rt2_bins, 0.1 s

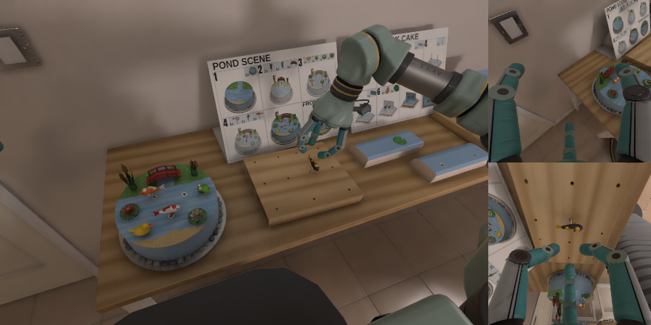R 469 -335 138, 3 23 -97, -87 48 8, 36, tips 0 -26 147, 22 13 146, -22 13 146. L 464 293 309, 76 -46 -46, -36 -89 28, 142, tips 0 82 147, 71 -41 147, -71 -41 147. Base. Head -19 46. Camera 101 -26 551, 65 -22 -72, -32 -95 0

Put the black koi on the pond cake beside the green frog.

0 128 124 122 129 129 126 191 128 128 128 128 128 128 128 128 128 128 128 128 128 128 128 0 128 128 128 128 128 128 128 128 128 128 128 128 128 128
